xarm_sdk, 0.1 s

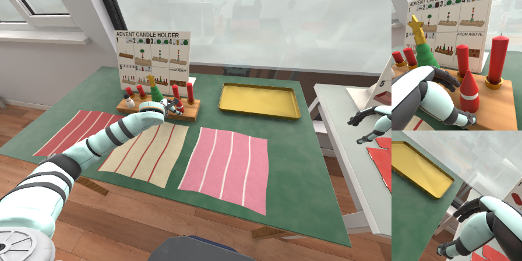R 559 -338 153, 2 17 -99, 100 -6 1, 55, tips 13 6 105, 18 73 106, 3 73 105. L 644 257 56, 49 -41 -77, -68 -73 -5, 54, tips 13 -6 105, 18 -72 106, 3 -72 105. Base. Head 15 38. Camera 200 22 504, 59 21 -78, 25 -97 -6
right.set_servo_cartesian([559.3, -338.3, 153.0, 179.7, -9.8, 86.6])
right.set_gripper_position(581)
right.move_thumb(12.7, 5.6, 104.8)
right.move_index(17.8, 73.4, 105.7)
right.move_middle(3.2, 73.2, 105.2)
left.set_servo_cartesian([644.1, 257.2, 56.2, -176.2, -39.9, -45.7])
left.set_gripper_position(567)
left.move_thumb(12.8, -5.9, 105.0)
left.move_index(17.8, -72.1, 105.6)
left.move_middle(3.2, -72.4, 105.2)
base.move(0.0, 0.0, 0.0)
head.move(15.1, 37.9)

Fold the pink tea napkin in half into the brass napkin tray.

right.set_servo_cartesian([548.7, -319.0, 146.0, 179.8, -9.1, 86.6])
right.set_gripper_position(587)
right.move_thumb(12.7, 6.6, 104.8)
right.move_index(17.8, 72.9, 105.7)
right.move_middle(3.0, 72.4, 105.2)
left.set_servo_cartesian([620.7, 268.1, 67.1, -176.1, -38.8, -47.0])
left.move_thumb(12.8, -5.8, 105.0)
left.move_index(17.7, -72.0, 105.6)
left.move_middle(3.3, -72.3, 105.3)
base.move(0.0, -0.1, 0.0)
head.move(15.2, 37.9)
